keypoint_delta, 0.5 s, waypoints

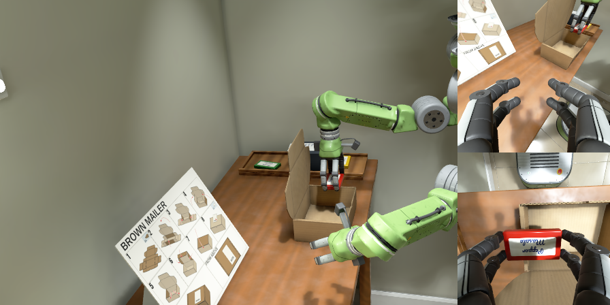R 254 751 1502, 3 100 0, -35 1 -94, 90, tips 18 -55 147, 18 51 147, -18 51 147, -18 -54 147. L 165 708 1054, -27 57 77, 94 0 34, 45, tips 19 31 146, 18 -31 146, -18 -31 146, -18 31 147. Base. Camera 1638, -4 38 92, 99 12 0

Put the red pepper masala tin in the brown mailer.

R468550416487501486497498515t500514500i500478499m500478499r500525500 L500500500504500501496500498t500500500i500500500m500499500r500500500 B500500500
